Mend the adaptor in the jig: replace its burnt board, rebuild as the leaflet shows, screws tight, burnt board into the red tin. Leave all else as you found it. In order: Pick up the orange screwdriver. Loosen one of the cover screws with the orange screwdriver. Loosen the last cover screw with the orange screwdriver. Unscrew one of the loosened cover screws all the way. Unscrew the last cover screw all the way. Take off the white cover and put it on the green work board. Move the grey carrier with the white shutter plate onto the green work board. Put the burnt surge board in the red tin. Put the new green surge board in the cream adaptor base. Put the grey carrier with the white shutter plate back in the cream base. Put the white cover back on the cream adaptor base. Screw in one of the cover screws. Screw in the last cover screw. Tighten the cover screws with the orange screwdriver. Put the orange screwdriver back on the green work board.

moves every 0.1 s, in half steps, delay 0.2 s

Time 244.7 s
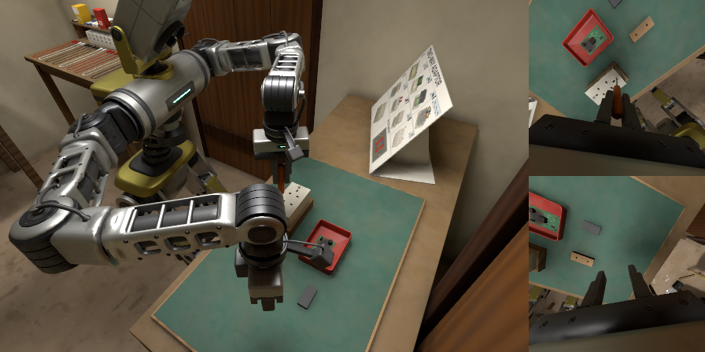C543 R494630310500600500501500400040e423584313 L503622373499600500400499496015e511576444

L498510501499524498500
L497510499501528497500
L499510498502530499500
L500510500501530502500e502504499
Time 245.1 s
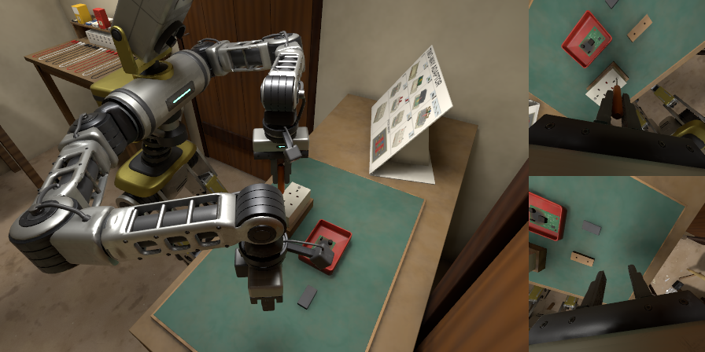C543 R494630311500600500501500400040e423584313 L503622373500600500400500507015e511577444

L500510500500532500500e501498502
L500510500500532500500
L500510500500532500500
L500510500500532500500
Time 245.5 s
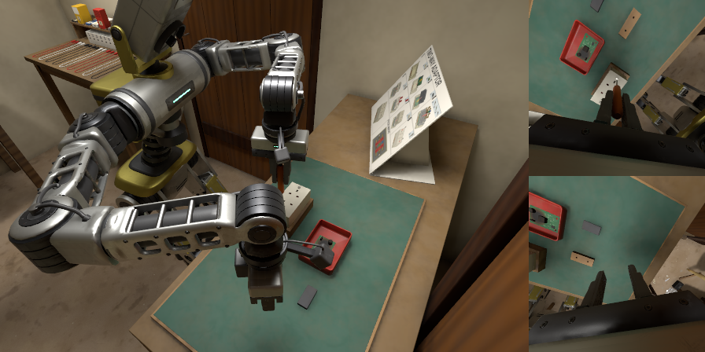C543 R494630311500600500501500400040e423584313 L503622373500600500404500529015e511576444

L500510500502530499500
L500510500502520499500
hold
hold
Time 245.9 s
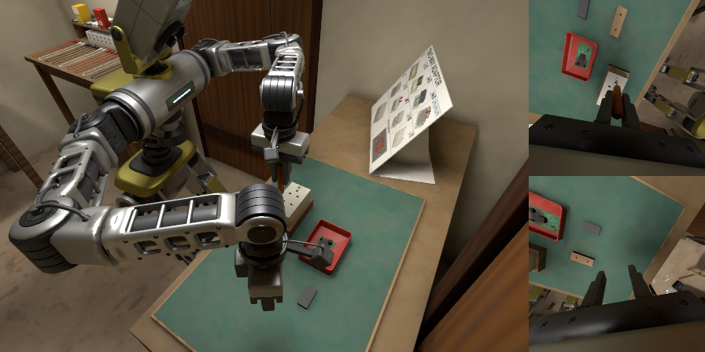C543 R494630310500600500501500400040e423584313 L503622373500600500412500548016e511577444

L500512500500490500500
R501500502502498499500 L500512500500478500500
R502498516504492494500 L500510500500478500500
R503494537507484489500 L500508500502484499500
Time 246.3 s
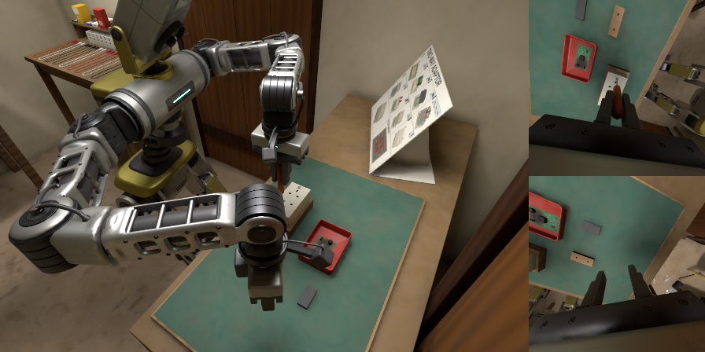C543 R494630311500600500502500400040e423584313 L503622373500600500410500544015e511577444

R503488561511474483500 L500506500502490499500
R504482582515466477500 L500502500
R504478592516462475500 L500490500500500500500
R503478597518460474500e475500496 L501478502499496503500
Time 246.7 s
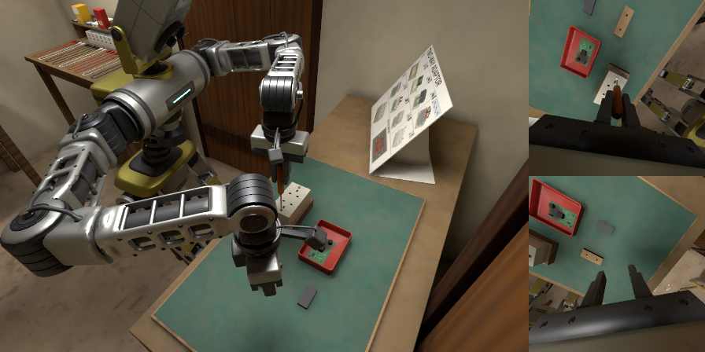C543 R495628321510599507517506402040e417586311 L503622373500600500406500534015e511577444

R502476599518458474500 L496476512495476515500
R503476601518458472500 L492482526489454527500e533506550
R503476601520458472500 L490494536485440535500e544516575
R501474602520458474500 L488500538485432540500
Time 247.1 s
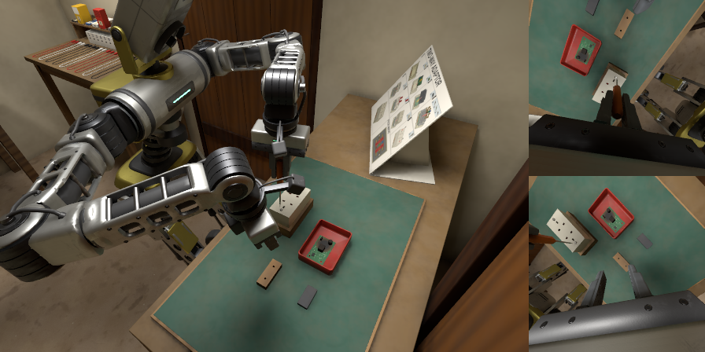C543 R495623343524594525549511413040e413586311 L502618375493600497403494521015e514577449

R498476601520458474500 L490502538483428542500
R500476600518458474500 L492500537483428542500
R498476594518462474500 L494500536483428540500
R497478586517466477500 L496500536483428540500
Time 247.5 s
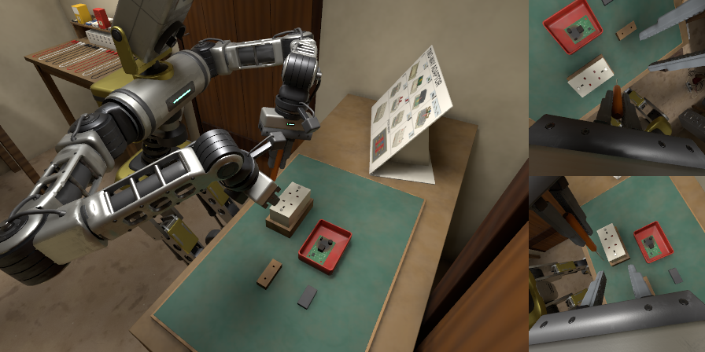C543 R495618365531583547576509435040e415589311 L500618383471592474410465473015e523585470

R498482565513472483500 L498498535485432540500e505528602
R499488543509482488500 L499500532486438537500e497522597
R499494520504492494500 L500500523489454529500e493514575
L499500515494470519500e494512549
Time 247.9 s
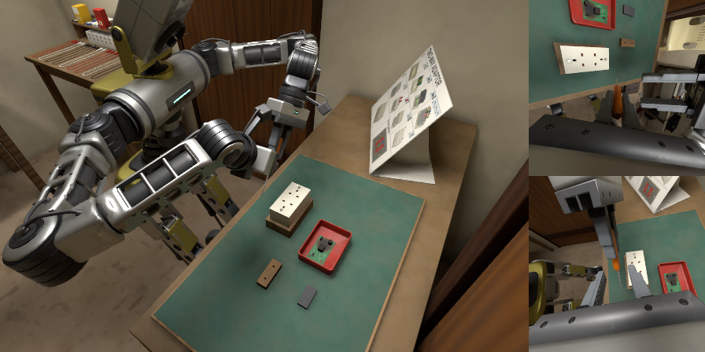C543 R495613382530572563590501456040e419591311 L500617391467577446449437441015e525591493

L500498506497484510500e496504525
L501500502
R500502500
L500500500
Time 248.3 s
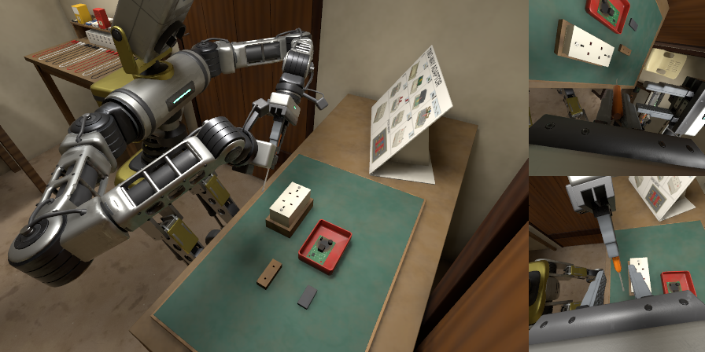C543 R495613383530571564590501457040e419591311 L499617394470570436471429436015e524592500

R501502502
R506512511
R510524522e513502502
R512532528e518502504
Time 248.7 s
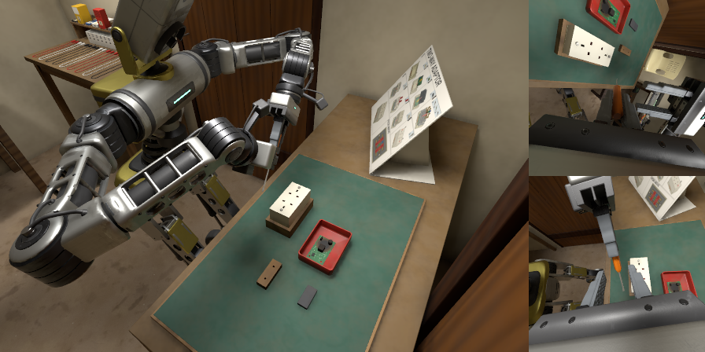C543 R495614384530571564590501457040e420592311 L499617394470571436470429436015e524592500

R513532529
R514530527
R510524522
R505514513
